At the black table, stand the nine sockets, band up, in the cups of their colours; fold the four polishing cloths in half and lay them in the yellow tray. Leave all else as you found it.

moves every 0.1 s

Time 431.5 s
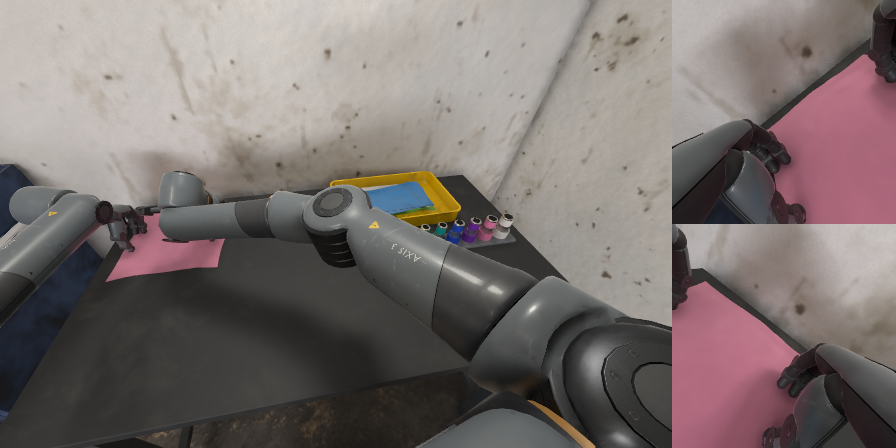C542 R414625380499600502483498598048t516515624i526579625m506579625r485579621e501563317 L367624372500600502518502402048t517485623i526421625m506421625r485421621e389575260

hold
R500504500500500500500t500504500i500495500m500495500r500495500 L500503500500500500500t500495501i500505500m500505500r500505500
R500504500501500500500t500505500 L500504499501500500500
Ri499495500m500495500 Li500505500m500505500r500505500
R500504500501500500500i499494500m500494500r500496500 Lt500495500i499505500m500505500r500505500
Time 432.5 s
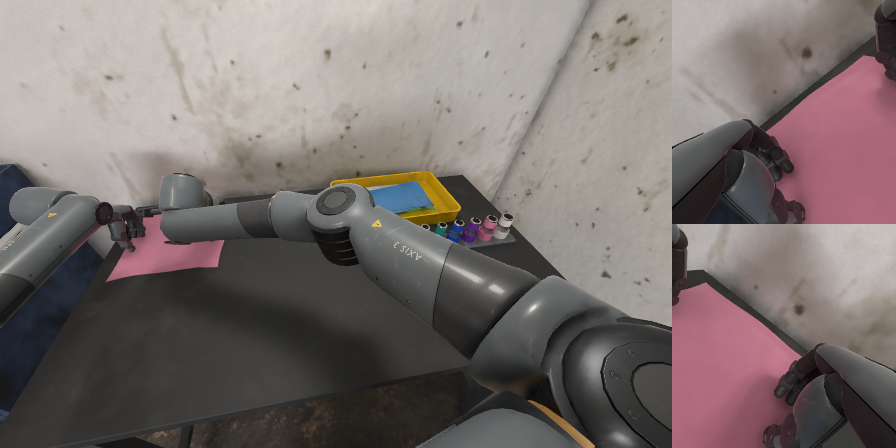C542 R414625380499600503483497598032t517517624i525564625m506566625r486568621e502563318 L367624372500600502518502402033t516483624i525435625m506434625r486434621e389575260

Ri499494500m500494500r500496500 Li499506500m500505500r500505500
R500504502i499494500m500494500r500496500 Li499506500m500505500r500505500
Rt500501500i499493500m500494500r500496500 Li499506500m500505500r500505500
Ri499493500m500494500r500496500 Li499506500m500505500r500505500
Ri499493499m500493499r500496500 Li499506500m500505500r500505500
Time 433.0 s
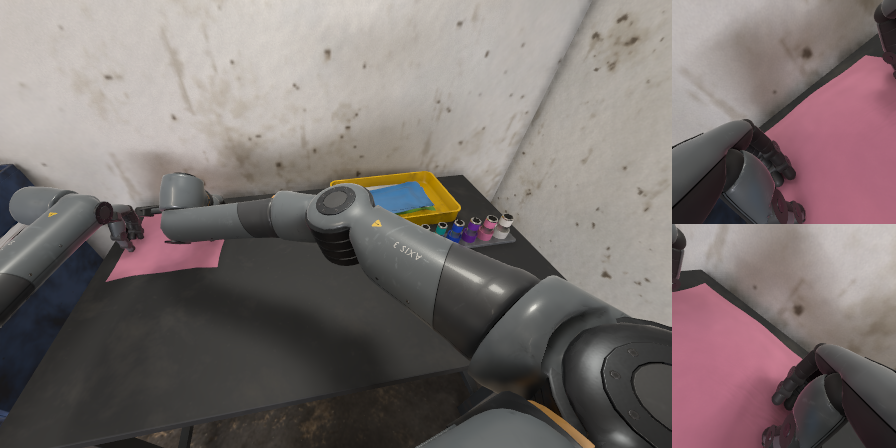C542 R415625381499600504483496598025t517516624i524555625m506560626r486562621e502563318 L367624372500600502518502402025t516484624i524444625m506441625r486441621e389575260

Ri499493499m500498499r500496500 Li499507500m500506500r500505500
Rt500511499i500495498m500496498r501494500 Li499507499m500506500r500505500
R499504499t501524495i499489495m500494497r501489500 L499504499i499506499m500506500r500505500
Rt503536490i499484492m500490496r501489500 Lm500506500r500505500
Rt504536488i499484493m500490496 Lt501494500i500501500r500506500
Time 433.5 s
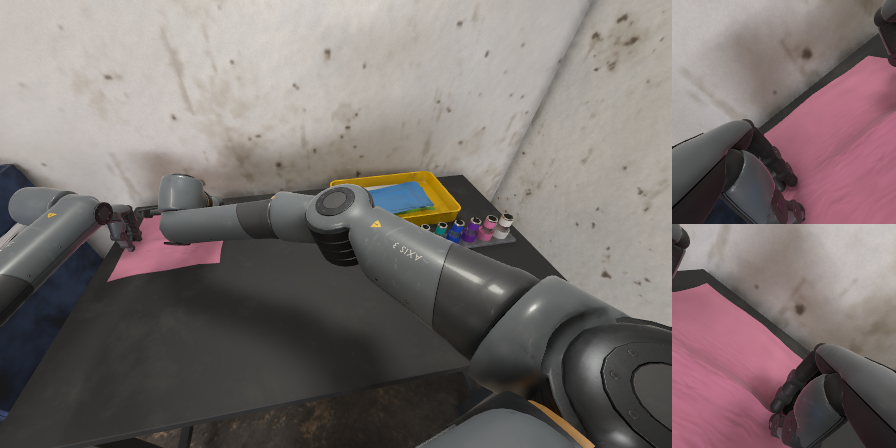C542 R414625380499600503483497598000t516532621i523545622m506550622r487550621e502563317 L367624372500600503518503402017t516483624i524452624m506448626r487449621e389575259

R500503502t504528489i499485493m500492497 L499505500t501480496i499507497m500505497
Rt505526490i499483491m500493498 Lt503467491i499515493m500509495
Rt505523491m500491498 Lt504462486i498519490m500512493
Rt505523490 Lm500509496
Rt506523490m500489496 Li499514492m500509496
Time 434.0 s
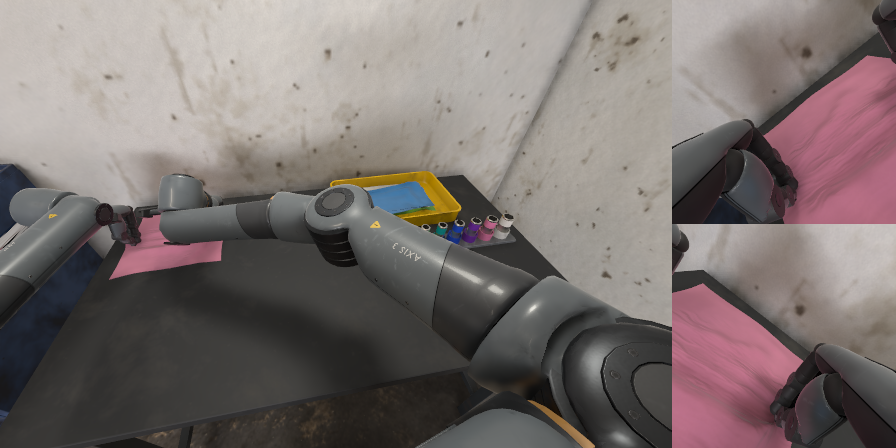C542 R414625380499600504483496598000t514539620i523543622m506549624r487548621e502563317 L367625372500600503518503402000t516465621i523457622m506453623r487452621e389576259

Rt506524489 Lt505473489
R502504502m500489495 L500503500t505473488m500509495
Rm500489494
Lt505475489
Rt507524489
R502503501 L500501501
R501502501 L500500501t505475488
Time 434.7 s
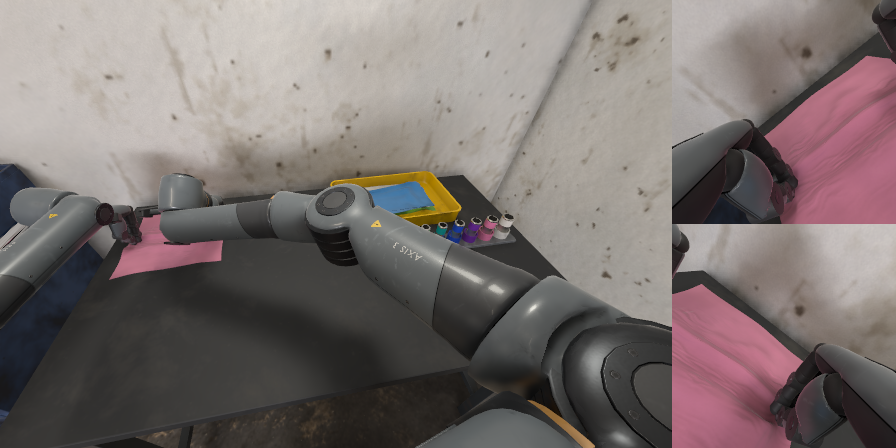C542 R414625380499600504483496598000t514540620i523543622m506548625r487548621e502563317 L368625372500600503518503402000t515462621i523455623m506456623r487452621e389576259

R501501502 L500499501
R501499501 L500497501
R500496501 L501495501
R499494500 L501494500t505475488m500507496
R499492499 L501492500
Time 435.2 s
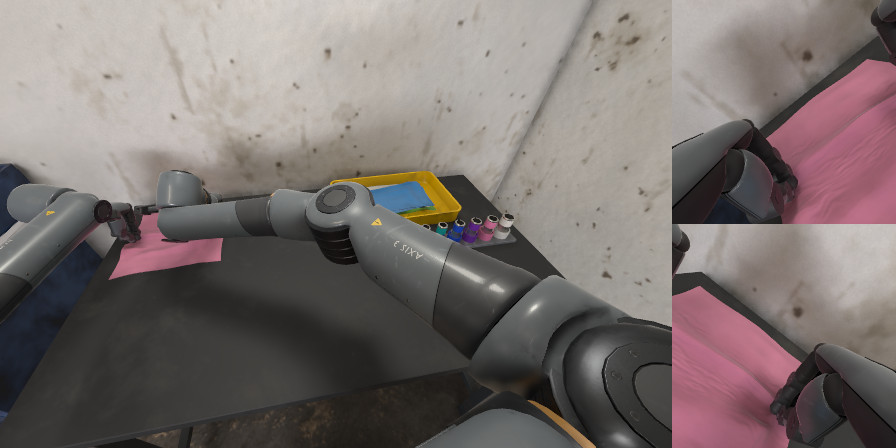C542 R414623380499600503483497598000t513541620i523543622m506547625r487548621e502562317 L368623372500600503518502402000t515461621i523455623m506456623r487452621e389575259

R499491499 L500491499
hold
Li499514491m500503496r500496500
hold
R500500500 L500500500t505479491i499512493m500502497
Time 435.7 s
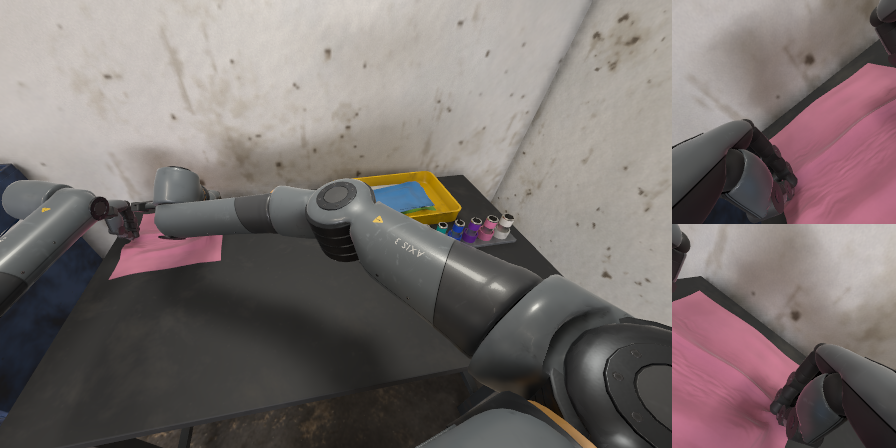C542 R414621380499600503483496598000t513541620i523543622m506548625r487548621e503561317 L368621372500600503518503402000t516460620i524453623m506454622r487449621e388574258

Lt503488495i499508496m500501499
Rt507518492i499489494m500493495r500503501 Lt502492496i500504497m500498500r500497500
Rt505501500i501510503m500511502r499512502 Lt501506500i501488502m500485503r499491501
Rt502480503i503528503m500525500r497530502 Lt500523503i503472503m500472504r498480501
Rt501473504i503530502m500529500r497529500 Lt499529503i503470502m500471502r498478500
Rt501474503 Lt499523502m500482500
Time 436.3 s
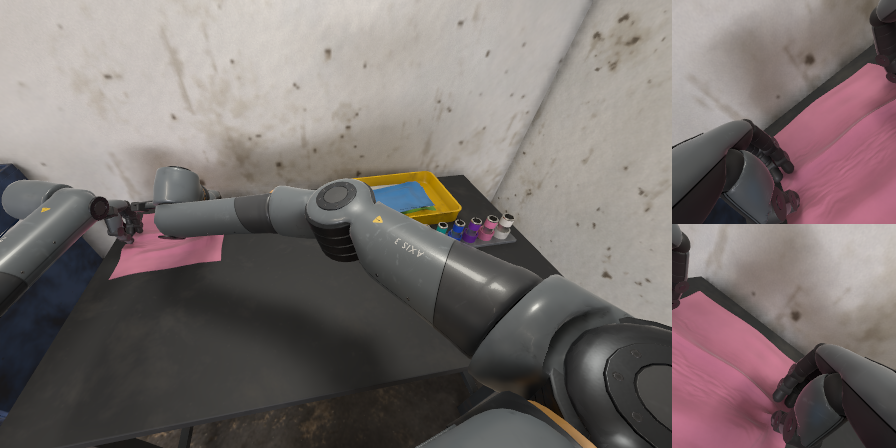C542 R414621380499600503483496598023t515528622i525566626m506569625r485573623e502561317 L368621372500600503518503402032t516477623i526428626m506429626r485431622e388574258

Ri501514499m500511499r499508498 Lt500511500m500491499r499490499
Lr499494500
Rm500502500 Lt501500500
Lr500498500
hold
Li500501499m500500499
hold
Lt500499501
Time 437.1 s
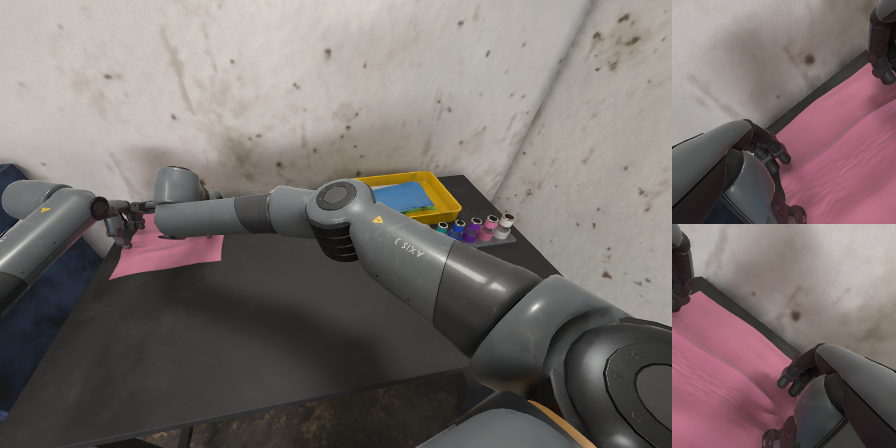C542 R414621380499600503483496598050t516513623i527580625m506580625r484580621e502561317 L368621372500600503518503402050t517487623i527420625m506420624r484420621e388574258

hold
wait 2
R500501500 L500501500
hold
R500501500 L500502500
R501501500
